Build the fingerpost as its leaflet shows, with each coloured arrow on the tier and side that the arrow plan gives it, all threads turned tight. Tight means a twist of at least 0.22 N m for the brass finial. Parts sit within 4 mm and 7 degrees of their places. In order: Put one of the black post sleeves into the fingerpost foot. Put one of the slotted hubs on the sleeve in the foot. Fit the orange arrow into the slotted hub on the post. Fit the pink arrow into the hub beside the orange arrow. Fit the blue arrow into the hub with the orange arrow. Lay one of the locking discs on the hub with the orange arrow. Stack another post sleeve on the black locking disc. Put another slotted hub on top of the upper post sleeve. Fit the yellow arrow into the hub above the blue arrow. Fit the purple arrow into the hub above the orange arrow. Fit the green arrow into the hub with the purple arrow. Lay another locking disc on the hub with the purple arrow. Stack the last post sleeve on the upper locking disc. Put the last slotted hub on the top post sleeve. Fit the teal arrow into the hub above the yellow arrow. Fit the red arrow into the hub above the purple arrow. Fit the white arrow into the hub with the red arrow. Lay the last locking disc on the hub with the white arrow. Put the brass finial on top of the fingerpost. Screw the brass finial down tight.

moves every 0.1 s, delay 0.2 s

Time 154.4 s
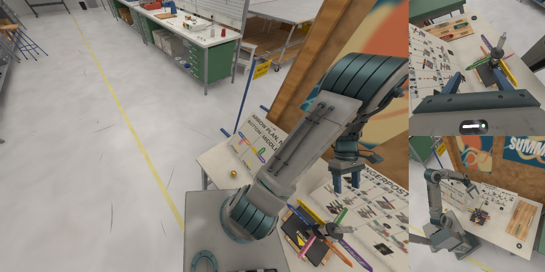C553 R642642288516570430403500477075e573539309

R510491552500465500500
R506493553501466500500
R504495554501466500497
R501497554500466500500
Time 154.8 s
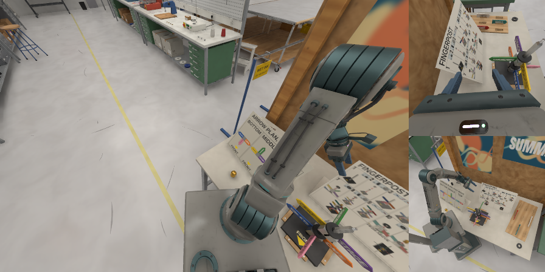C553 R650636311551570450430499428071e565535309

R498498554500465500500
R496498555501465500500
R495499554501466500497
R494500554501466500500
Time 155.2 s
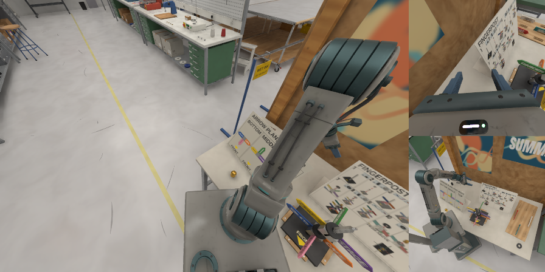C553 R651635334569570480473499404068e560533308

R492502554501466500500
R490503552501466500500e507502500
R487506551500467500497e522503491
R486509549501467501500
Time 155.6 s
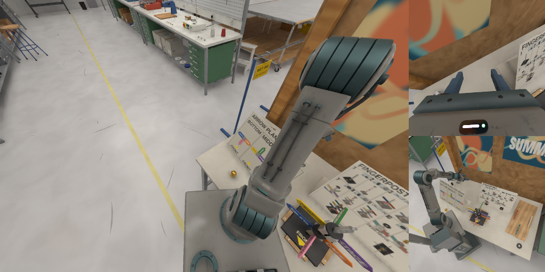C553 R648635357570570516522500403065e558532308

R485510549501467501500
R483512548501466501500
R480516548501466501497
R479520544502466501500
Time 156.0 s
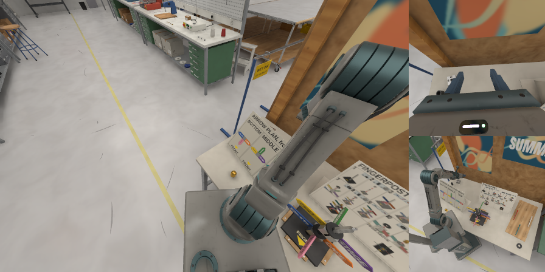C553 R642638378555570546565499424062e570534304

R477523541502465501500
R475526536502465501500
R474530531502465501497
R473534526502466501500
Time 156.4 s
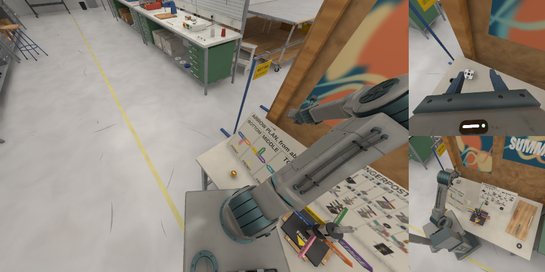C553 R632647396526571566593499464059e594546297

R473537521502466501500
R470540519502466501500
R469543519501467501500
R469548519501471501500e515565524
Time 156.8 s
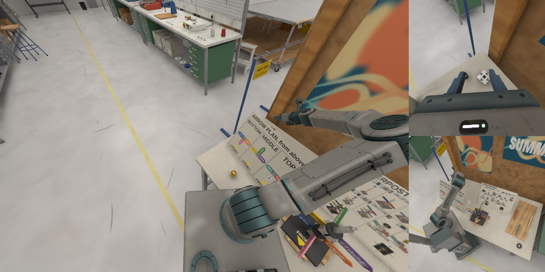C553 R620660408490570571599500514056e613569296

R470553518500478500497e507562527
R478551513500487500500e501550523
R487545509500494500500e498538517
R495528504
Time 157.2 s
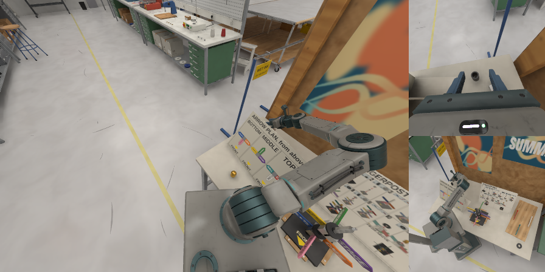C553 R608680416462570561585500553053e620596304

R499512501
hold
hold
hold
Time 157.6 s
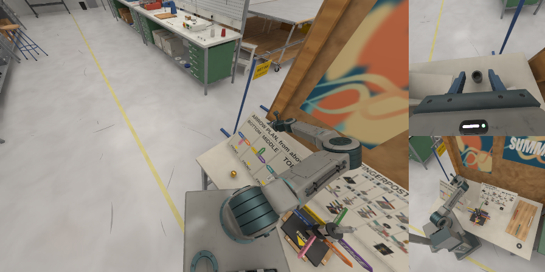C553 R605693418459570559582500557053e619606309

hold
hold
R497513502
R495526505
R494531506
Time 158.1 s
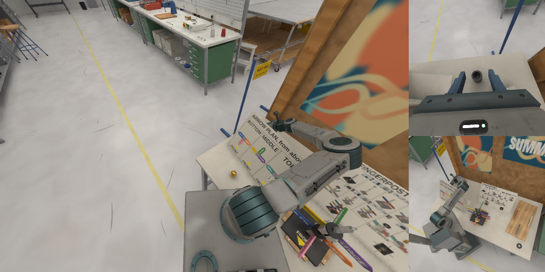C553 R605693418459570559582500557053e620606309

R496525505
R498514502
hold
hold
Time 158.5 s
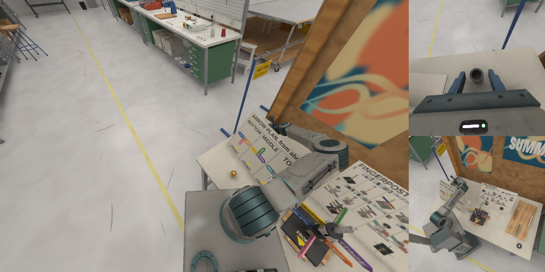C553 R603705420459570559582500557053e618615313

R500500500500500500460
R500500500500500500460
R500500500500500500460
hold
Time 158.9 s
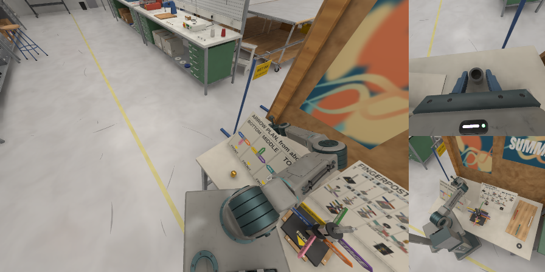C553 R603705420459570559582500557041e618616313

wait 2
R500479499
R501458495501498500500
R506449480501490500500e509468479
R510455464500481500500e512479471
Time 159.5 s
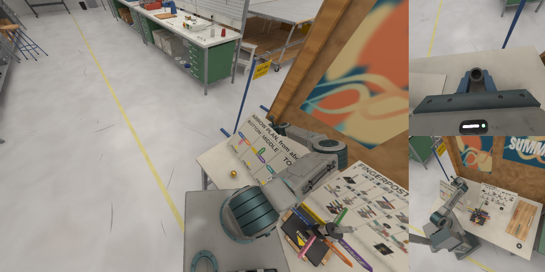C553 R602703420459570559582500557028e618614312

R513466455500473501500e510490475
R511475453500467501500e506500487
R510481454500464501500e502505497
R512483454500463500500e500507504
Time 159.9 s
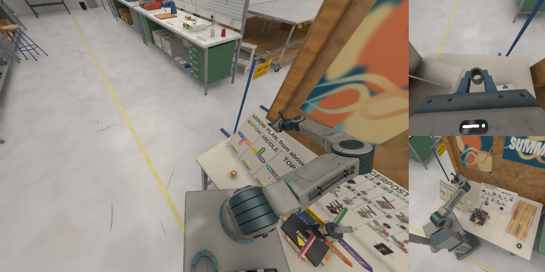C553 R606684408447570548567499575028e622603303

R512484453500463500500
R513484452499463500500
R514483453499463501500
R515483453499463501500
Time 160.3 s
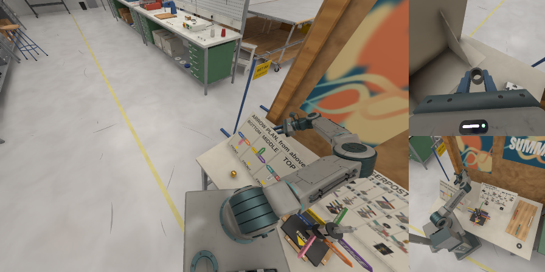C553 R611677388430570516521499598028e622604302

R516484452500463500500e497495508
R517484452500463500500e497490502
R518483453499464500500e498487499
R518483454499463500500e496478499
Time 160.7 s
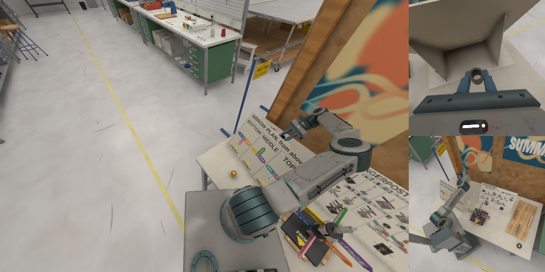C553 R617670369432570479470499595028e621602306

R519483455500463500500e492465499
R520483455500463500500e487455500
R521482455499464500500e483451499
R521482455499464500500e483452493
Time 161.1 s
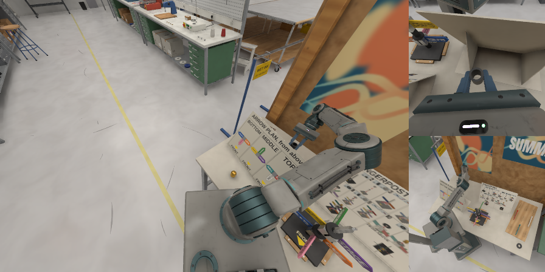C553 R623663352448570451431500572028e619592305

R521482456500463500500e486455482
R521482455500464500500e489458472
R520479449500470500500e489458463
R518476444500479500500e486458456
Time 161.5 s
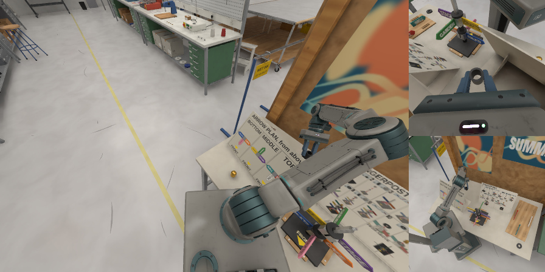C553 R633655331484570430403500523028e613572301

R513474440500489500500e484461454
R507474439500496500500e481465456
R498475440e475465459
R488477441e469465463
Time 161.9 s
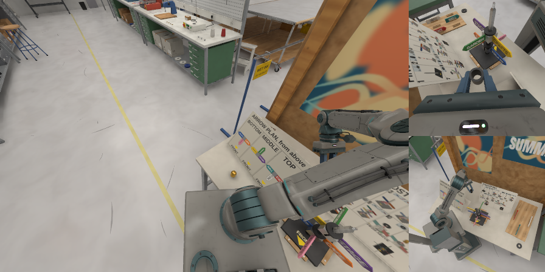C553 R639647312507570429400500491028e607555284

R474479445e461464468
R466482449e455465474
R470487454e458471481
R480491461e466479486
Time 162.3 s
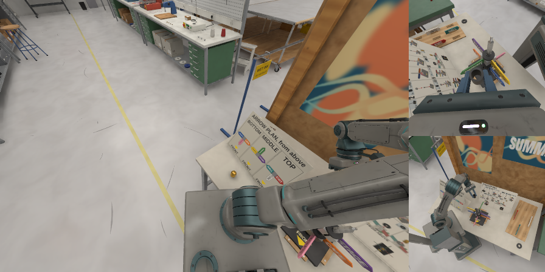C553 R635636284508570429401500489028e594540268

R491496477
R497498492
hold
hold
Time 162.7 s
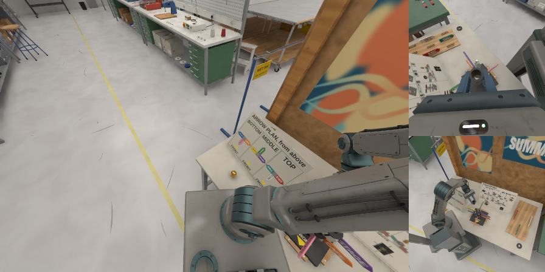C553 R626632268508569428401500489028e580531262

hold
hold
hold
R502501483
R504503467
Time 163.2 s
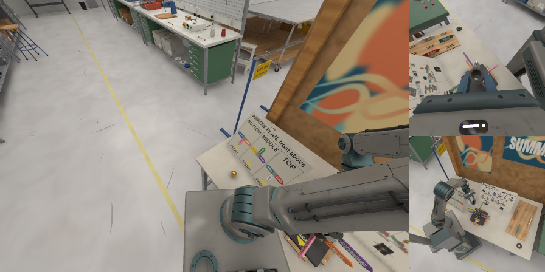C553 R626632268507569428401500490028e580531262

R503507463
R502511472e500501488
R502515486e509506490
R501518495e515509494
